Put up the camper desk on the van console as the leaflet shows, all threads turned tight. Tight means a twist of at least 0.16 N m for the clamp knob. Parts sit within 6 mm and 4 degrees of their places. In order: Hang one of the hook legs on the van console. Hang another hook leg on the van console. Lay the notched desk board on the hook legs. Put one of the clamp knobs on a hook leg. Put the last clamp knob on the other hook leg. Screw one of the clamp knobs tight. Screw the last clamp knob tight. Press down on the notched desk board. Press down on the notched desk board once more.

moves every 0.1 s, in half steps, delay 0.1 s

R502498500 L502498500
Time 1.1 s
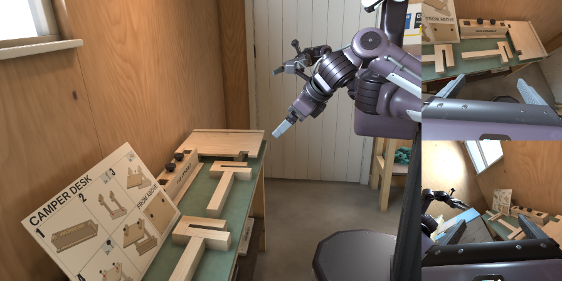C522 R572559575435507424429529564110e676602627 L544576457456573552557478579110e635563394

R502494500 L502494500
R502484500e500484500 L502484498e500484500
R502470498e502468498 L502470498e502468500
R502456498e500458500 L502456500e500458500
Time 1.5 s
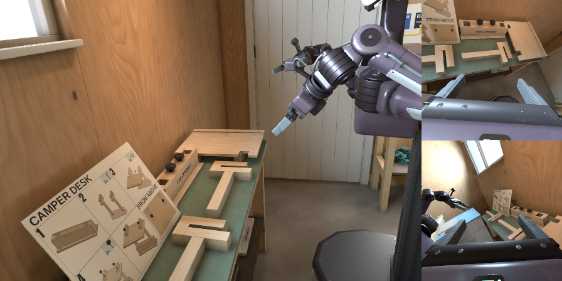C522 R572557575435507424429529564110e676601627 L544573457456573552557478579110e634562394

R502448500e496454504 L502448500e494454497
R502450500e496456504 L502448500e494454497
R502456500e498460500 L502456500e498458500
R504458500e500460500 L502460500e500460500
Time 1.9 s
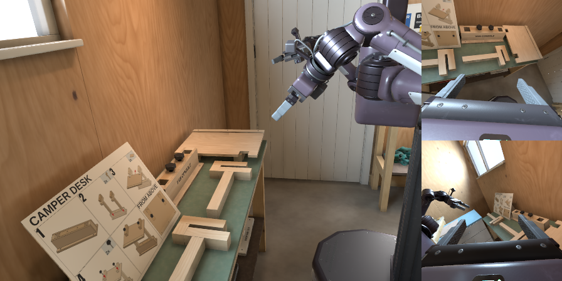C522 R572546575435507424429529564110e676591628 L544562457456573552557478579110e634552394

R504460500e502460500 L502460498e500462500
R502462498e500462500 L502460498e500462500
R502462498e500462498 L502462500e500462500
R502462500e502460498 L502462500e500460500
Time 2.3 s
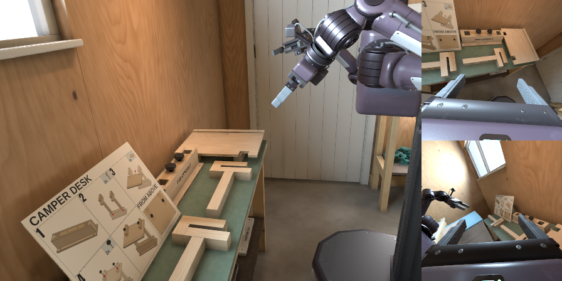C522 R572537575435507424429529564110e676582628 L544554457456573552557478579110e634543394

R502466500e504462496 L502466500e504462500
R502478500e504474496 L504478500e504474502
hold
hold
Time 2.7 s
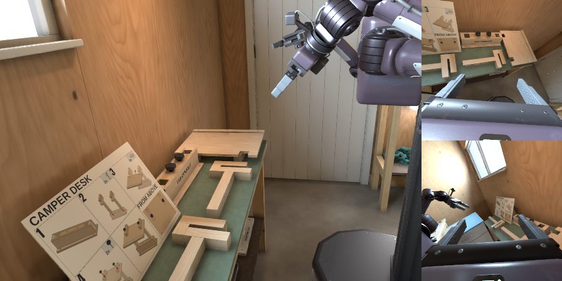C522 R572531575435507424429529564110e676574627 L544548457456573552557478579110e635536394

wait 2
L502498498
hold
L498500500
L490504501498504502500
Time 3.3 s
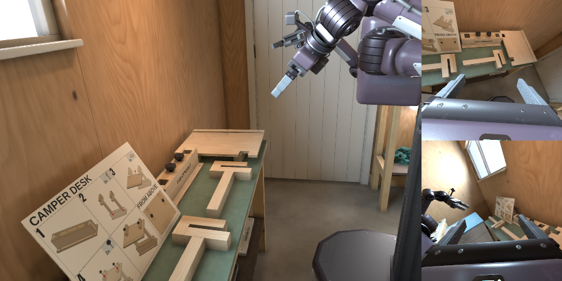C522 R572531575435507424429529564110e676574627 L544548457456573552557478579110e635536394

L480510500498506504500e475502492
L472516502496508504500e463502489
L464522503494510503500e453500488
L455532506492512503500e441500489
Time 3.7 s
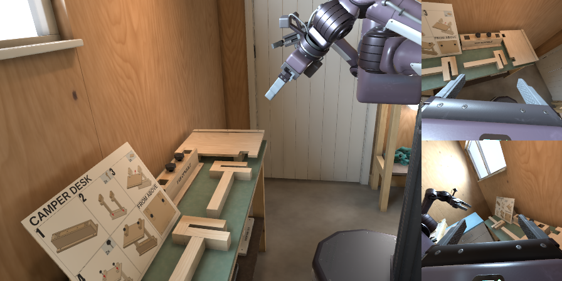C522 R572531575435507424429529564110e677574627 L540550457457573553561481577110e630535393

Re500500500 L447542507488516503500e431496490
L445556509484518503500e424496493
L443570511480518502500e416502497
L443580513474522502500e409494504
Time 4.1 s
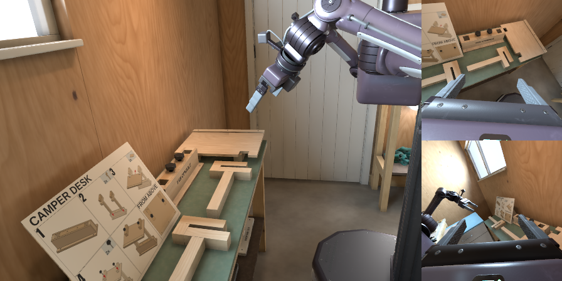C522 R572532575435507424429529564110e676574627 L528561459462577551570488570110e615535391

L447594513468526499500e401494510
L453606514464528499500e398498517
L459614511460532501500e399502525
L466618503454536500500e399498533
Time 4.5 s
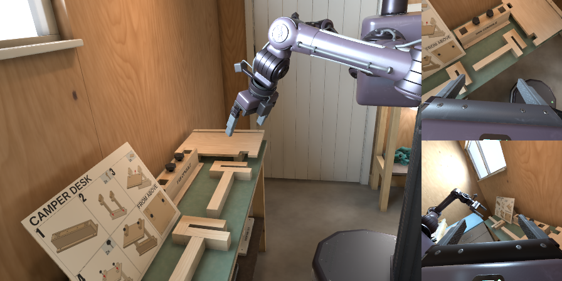C522 R572531575435507425429529564110e676575627 L516581462472588538583502556110e594535393

L474618496450538500500e402498542
L481614488446542499500
L484606481444544499500
Re496500500 L484592475444546499500e419502559
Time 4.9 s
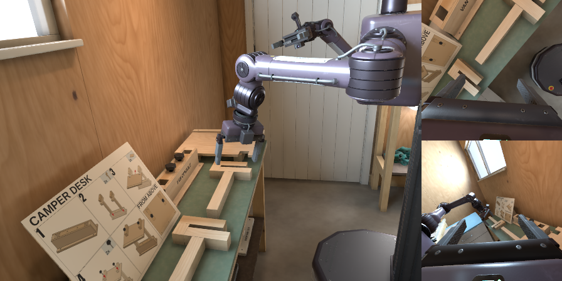C522 R572531575435507425429529564110e676574627 L509608461480597510595517525110e573535401

L485578469444546499500e424498562
L479558464446546501500e435496561
L481548464448544500500e443502559
L479532468452540500500e451504558
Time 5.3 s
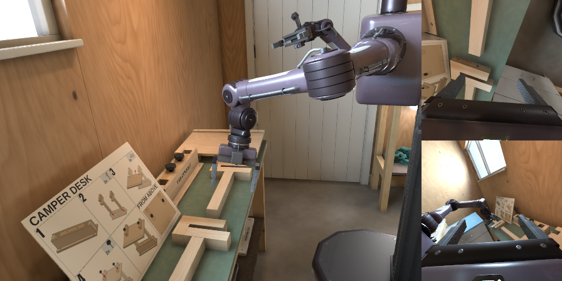C522 R572531575435507425429529564110e676574627 L504626454479595476597518483110e557535414

L478522472458536500500e461502553
L478512476464530501500e470504546
L482504480470524501500e475502538
L487502487478518500500
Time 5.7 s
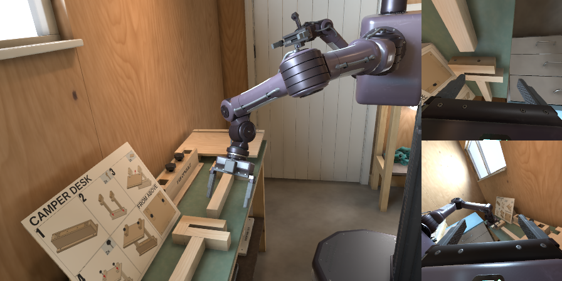C522 R572531575435507424429529564110e676575627 L499632448469583454588506452110e549535425

L491498493486512501500
L496498498492506499500
L500500498498502500500
hold
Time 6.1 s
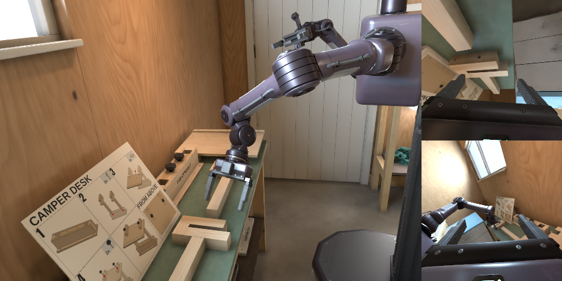C522 R572531575435507424429529564110e676575627 L496632446464577447582500443110e546536429

hold
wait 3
L504496500
hold
hold
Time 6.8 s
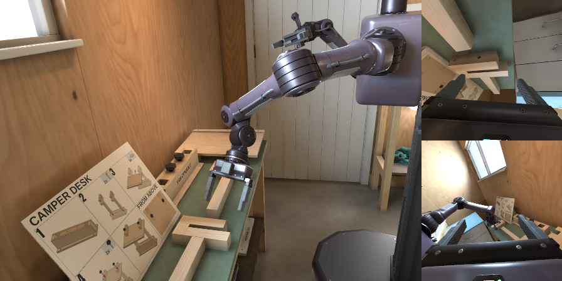C522 R572531575435507424429529564110e676575627 L496632446464577447582500443110e546536429

L502498498
hold
hold
L502498500 B504499504
B513497511
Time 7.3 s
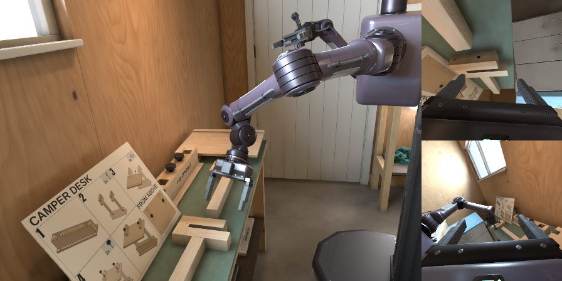C522 R572531575435507424429529564110e676575627 L497632446464577447582500443110e547536428

B523495519
B532494526
B539493532
B545492537
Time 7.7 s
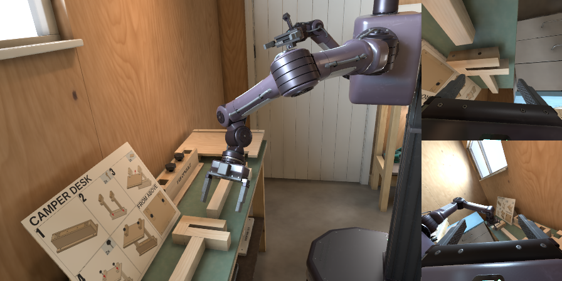C522 R562531577439507421426529560110e662575634 L493632444466577445585500448110e544536429

B548491540
B549491541
B547491540
B544492537
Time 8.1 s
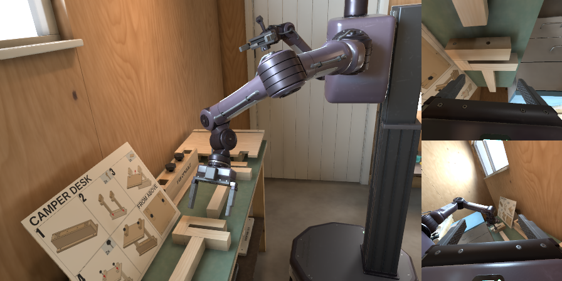C522 R537531578449507414419529551110e630575647 L485632438473577442591500458110e537536429

B539493533
B532494527
B524495520
B514497512
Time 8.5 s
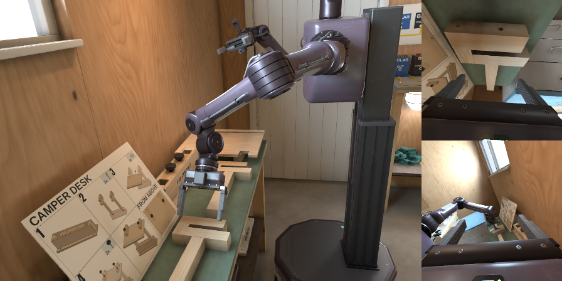C522 R515532577458507409414529542110e602575655 L479632432480577439595500468110e532535428

B505499505
R508498499
hold
hold
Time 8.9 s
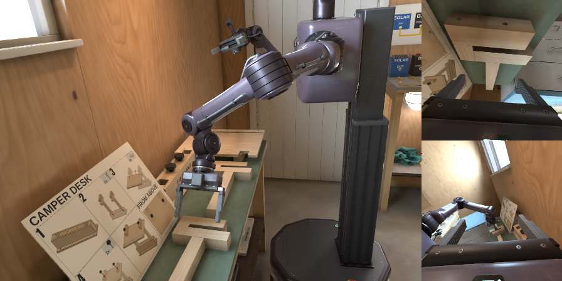C522 R512531576460507409413529540110e596575656 L478632430481577439595500470110e531535428

hold
hold
hold
hold
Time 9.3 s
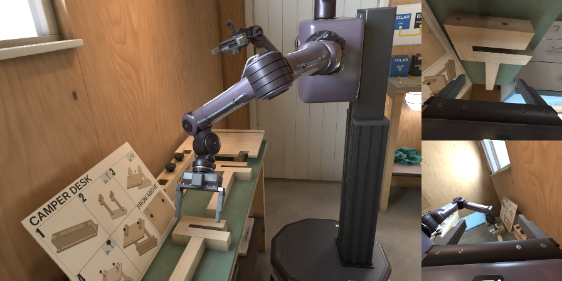C522 R512532576460507409413529540110e596575656 L478632430481577439595500470110e531536428

hold
hold
L499520492500500500462
L496540482
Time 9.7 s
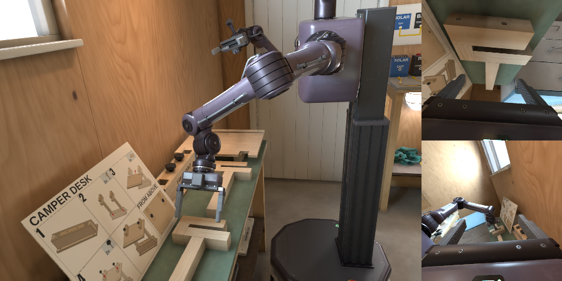C522 R512531576460507409413529540110e596575656 L478632430481577439595500470110e531536428

L492552471
L491556467
L491552465
L491542467
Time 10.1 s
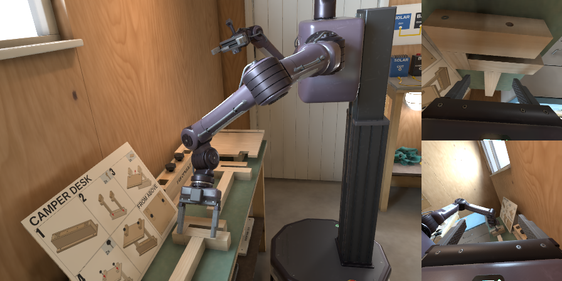C522 R512531576460507409413529540110e596575656 L476643425481577439595500470081e530540430

L492532473
L496522482
L499510490
hold
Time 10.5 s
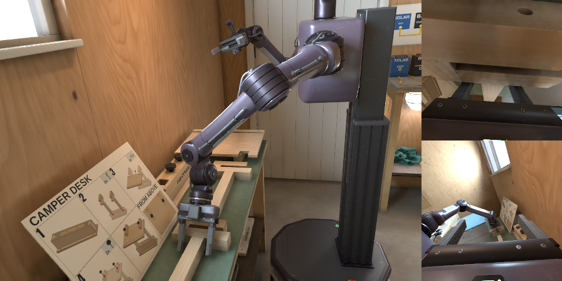C522 R512531576460507409413529540110e596575656 L474651418481577439595500470072e529543431

L502498500
L502498500500500500460
L502498500500500500460
L502498500500500500460
hold
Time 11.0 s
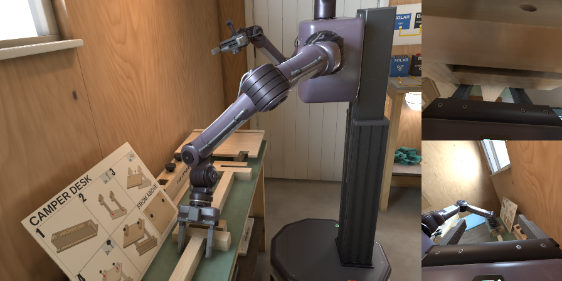C522 R512531576460507409413529540110e596575656 L474652418481577439595500470072e529543431

hold
L502498500500500502460
L502498500500500502460
L502498502500500500463
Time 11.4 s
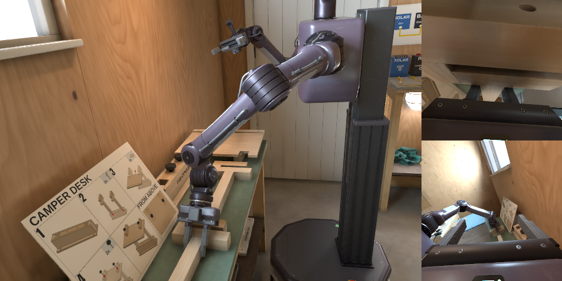C522 R512531576460507409413529540110e596575656 L474652418481577439595500470037e529543430

hold
hold
hold
hold
L501474506504500498500
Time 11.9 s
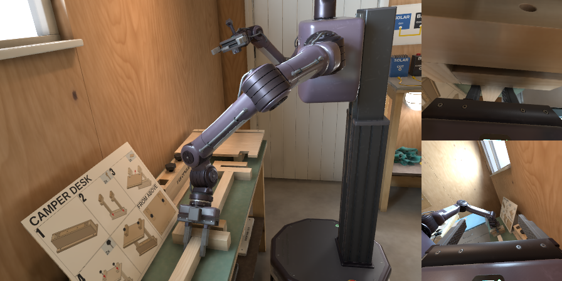C522 R512531576460507409413529540110e596575656 L474652418481577439595500470037e529543431

L503448514510500497500
L505426531516500495500
L510412549521500494500
L508408565523500494500
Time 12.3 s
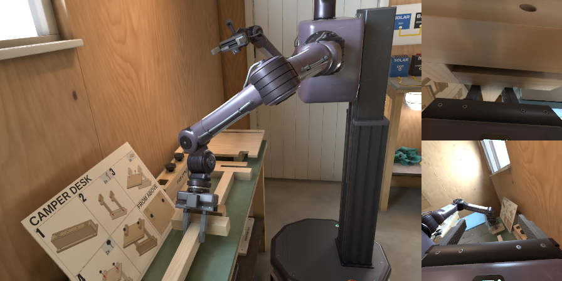C522 R512531576460507409413529540110e596575656 L475640423483583447595500470037e534538426

L508414573523500494500
L507418579523500492500e500470502
L507420585525500492500e491460509
L507424587525500492500e487452515
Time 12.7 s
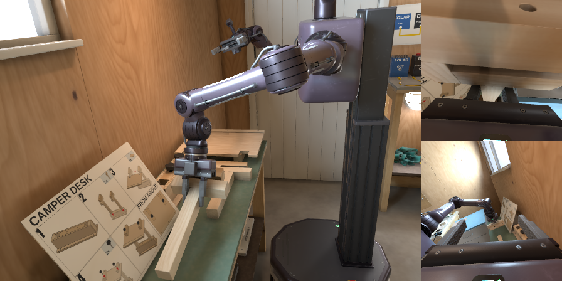C522 R512531576460507409413529540110e596575656 L476622439488592463595500470037e538532423

L508426589525500492500e484454519
L508428593525500494500e484456521
L506430595525500494500e482458525
L504432595525500492500e481454529
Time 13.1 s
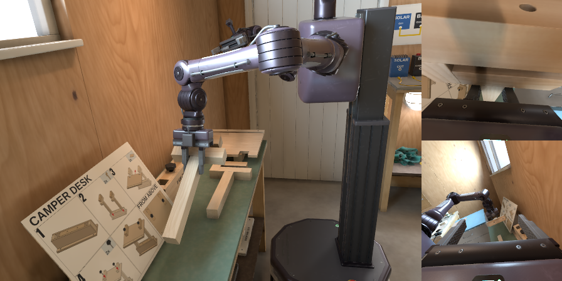C522 R512531576460507409413529540110e596575656 L477607459493598481595501470037e536522425

L502432597527500492500e483448533
L502434598529500492500e485450533
L501434600529500492500e485456533
L499436600529500490500e485462533
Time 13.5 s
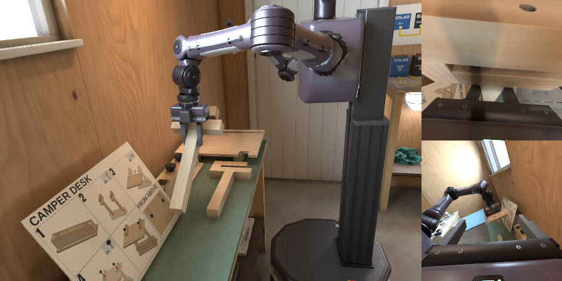C522 R512531576460507409413529540110e596575656 L477593480499600501595501470037e533512431

L497438602531500491500e481474534
L493442604533498491500e479488530
L491444606533498491500e477494530
L489446605533500491500
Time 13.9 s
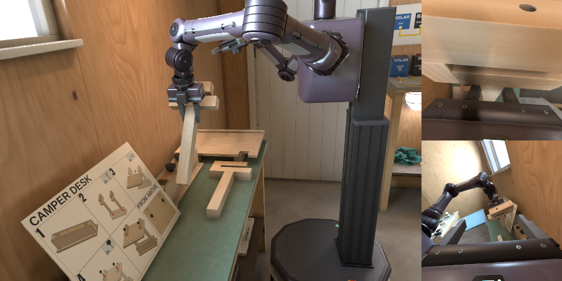C522 R512531576460507409413529540110e596575656 L476580502506597525596501471037e530506437

L487448607535500491500
L483454609537500491500
L479460609537500489500
L475470608537498489500
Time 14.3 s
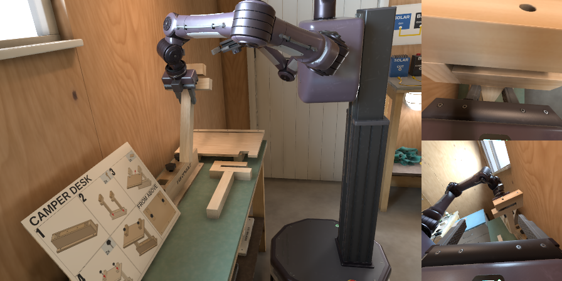C522 R512531576460507409413529540110e596575656 L472570526514586549596501471037e525508443

L472482610535498489500
L471504602533498491500
L470524588529498492500
L477534556519498494500
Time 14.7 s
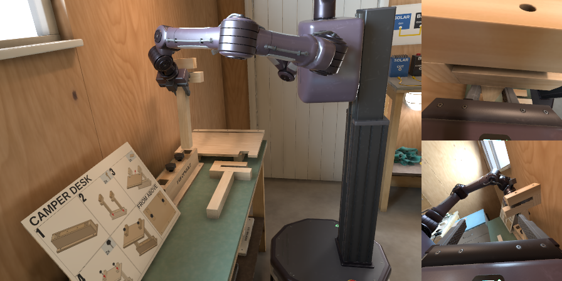C522 R512531576460507409413529540110e596575656 L466569549520570568596500472037e516515452

L483536529510498497500
L493520509506500501500
hold
hold
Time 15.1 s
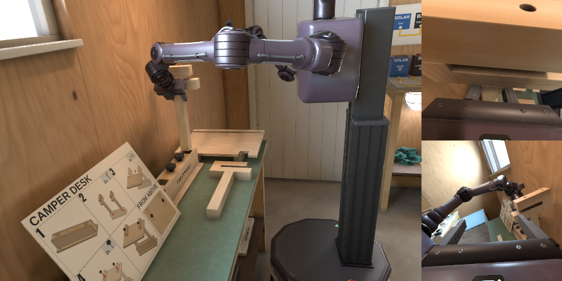C522 R512532576460507409413529540110e596575656 L462576555521565573596500473037e513522457

L502498498
hold
L502508498502498500500
L502518498
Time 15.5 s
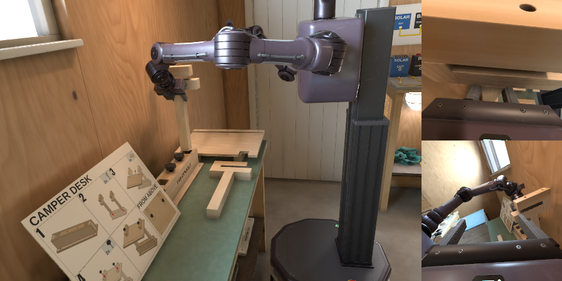C522 R512531576460507409413529540110e596575656 L462576555521565573596500473037e513522457

L502522498
L502522498
L504528498
L504536498
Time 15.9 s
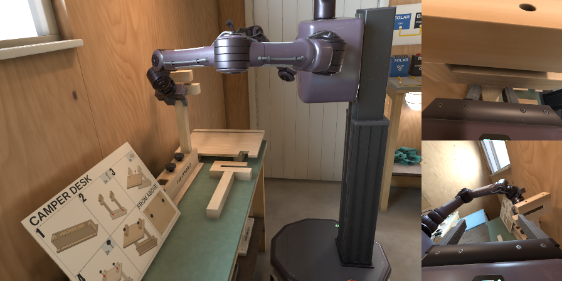C522 R512531576460507409413529540110e596575656 L462581555520564574596500473037e512525457

L502544498
L502546500
L502546498
L502538498
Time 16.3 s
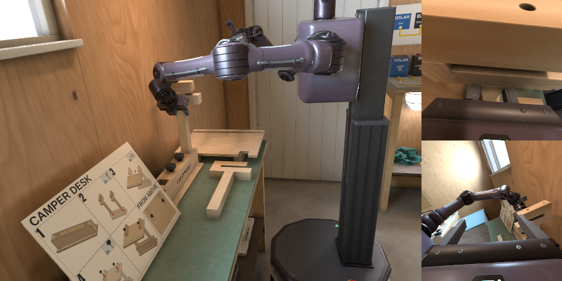C522 R512531576460507409413529540110e596575656 L462592555521564574596500473037e512529457

L502528498
L502518498
L502508498
hold
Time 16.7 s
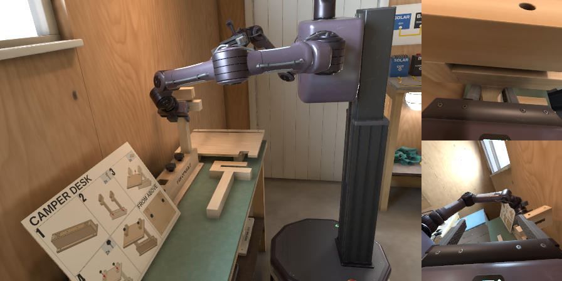C522 R512531576460507409413529540110e596575656 L462597555521564574596500473037e511533458

hold
hold
L500498498
hold
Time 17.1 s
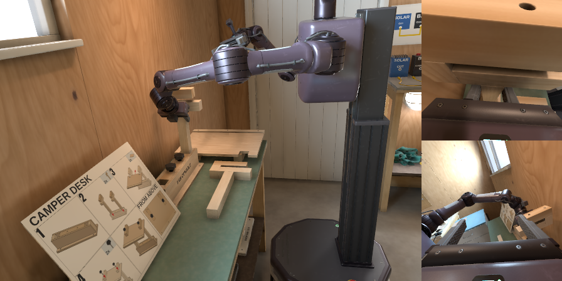C522 R512531576460507409413529540110e596575656 L462597555521564574596500473037e511533458

L502498498
hold
L502496498
L502496498500500500500
hold
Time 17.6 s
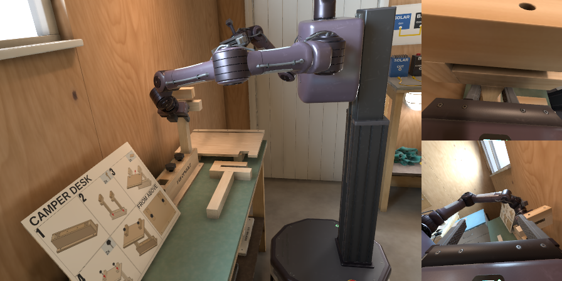C522 R512531576460507409413529540110e596575656 L462597555521564574596500473037e511533458

hold
L502496498500500500535
L502498498
hold
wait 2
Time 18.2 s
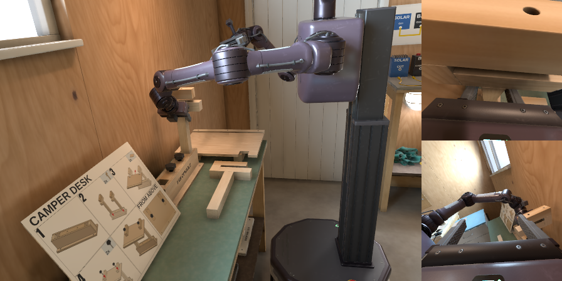C522 R512531576460507409413529540110e596575656 L462597555521564574596500473057e511532458

hold
hold
L499498486496500502500
L495496467490500505500
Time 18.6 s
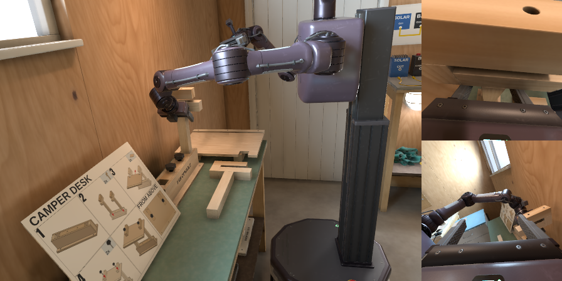C522 R512531576460507409413529540110e596575656 L462597555521564574596500473072e511533458

L493498447479500506500
L494508431471500508500
L500514428469500509500
L514520429467500509500
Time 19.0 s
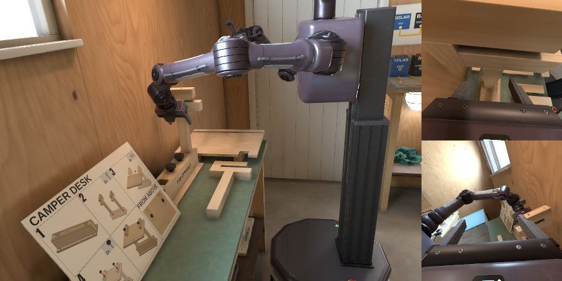C522 R512531576460507409413529540110e596575656 L460597547518573566596500473072e512526457

L528520434465500509500
L537516441465500509500
L549512448465500509500
L556510455465500509500
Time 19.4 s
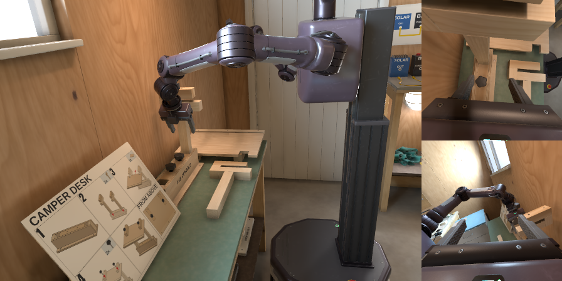C522 R512531576460507409413529540110e596575656 L465602530512590543596500473072e515519453

L562510461465500509500
L565512467465500509500
L567516474465500509500
L566518482465502509500
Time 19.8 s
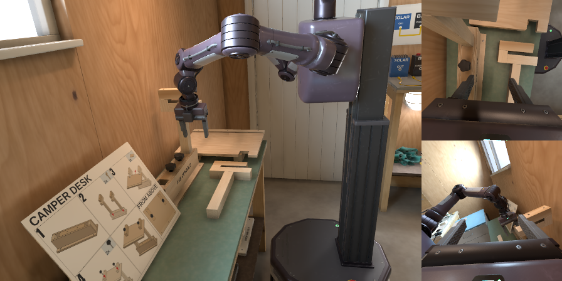C522 R512531576460507409413529540110e596575656 L478605521505598518596500474072e517514451

L565524490467502509500
L565530496467500509500
L560540501465500509500e474496588
L555548509465500509500e476492614
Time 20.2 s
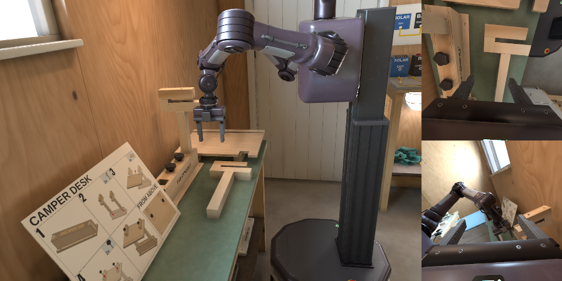C522 R512531576460507409413529540110e596575656 L492610519497600492596500473072e515511460

L547558514465500509500e481504633
L539566517467500509500e489520646
L527574514467500509500e500540644
L517578512469500509500e509564633
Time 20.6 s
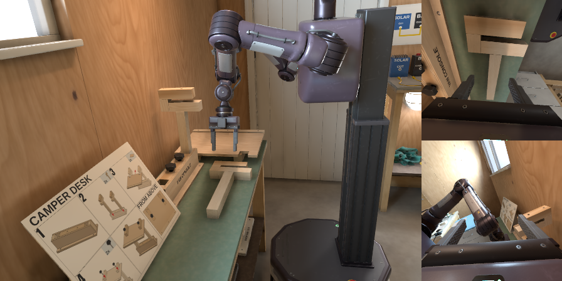C522 R512531576460507409413529540110e596575656 L502623522491593466596500473072e511512488

L510566505475500508500
L502544496481500506500
L501524492490502503500
hold
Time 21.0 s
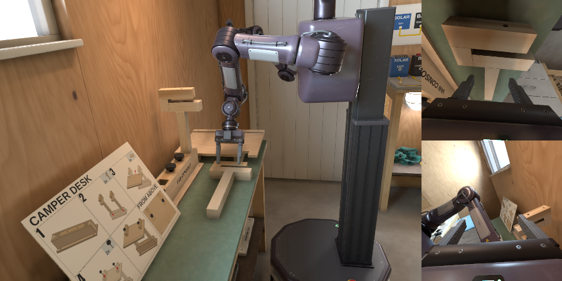C522 R512532576460507409413529540110e596575656 L504637523486584448596500474072e513525510

L502500498500500500500
hold
hold
L499510490
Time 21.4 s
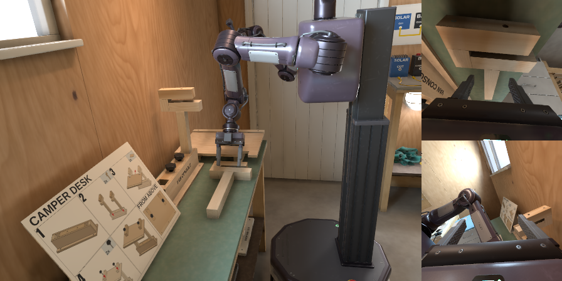C522 R512531576460507409413529540110e596575656 L505639523485583446596500473072e513526512

L494528477
L493542469
L491548465
L493542469
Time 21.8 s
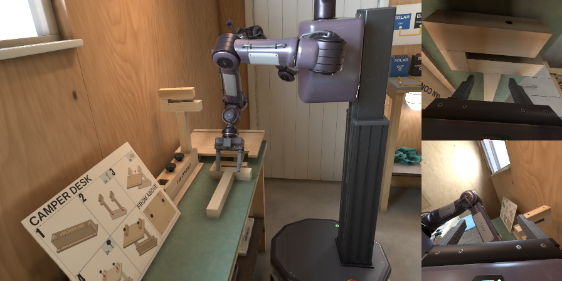C522 R512531576460507409413529540110e596575656 L503644519485583446596500473072e512530510

L496532476
L497520484
hold
hold
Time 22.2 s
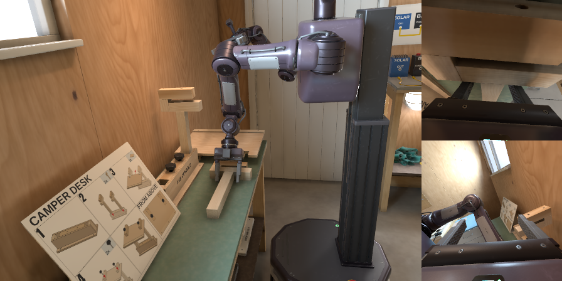C522 R512531576460507409413529540110e596575656 L502652514485583446596500473072e511535508

L502498500500500500460
L502498498500500500460
L502500498500500500460
hold
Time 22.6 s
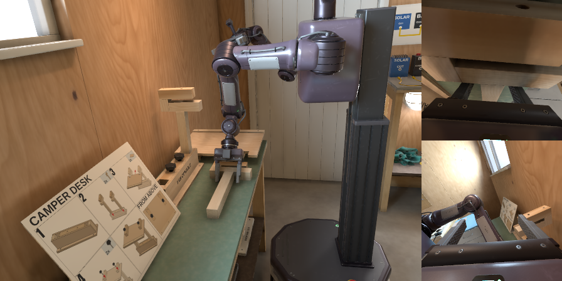C522 R512531576460507409413529540110e596575656 L502652514485583446596500473072e511535508

hold
L500498498500500500460
L500498498500500500460
L500498498500500502490
